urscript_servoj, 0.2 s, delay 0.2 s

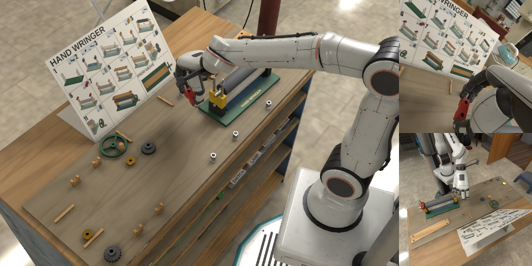R joints 13 -6 122 -42 40 42, 550 -162 146, 0 0 -100, 73 -68 0, 50, tips 21 31 176, 34 102 178, 9 103 177, -14 59 81, -31 59 73. Torso joints 410. Camera 212 754 1172, 20 -59 -78, -94 -33 1
servoj([0.2276, -0.1003, 2.1345, -0.7361, 0.7010, 0.7259])
rq_move(162)
set_thumb([0.021, 0.031, 0.176])
set_index([0.034, 0.102, 0.178])
set_middle([0.009, 0.103, 0.177])
set_ring([-0.014, 0.059, 0.081])
set_little([-0.031, 0.059, 0.073])
set_torso([0.410])

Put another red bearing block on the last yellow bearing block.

servoj([0.4381, -0.2436, 2.1143, -0.2978, 0.7393, -0.0360])
rq_move(190)
set_thumb([0.023, 0.058, 0.169])
set_index([0.033, 0.086, 0.175])
set_middle([0.009, 0.089, 0.174])
set_ring([-0.014, 0.061, 0.079])
set_little([-0.030, 0.059, 0.073])
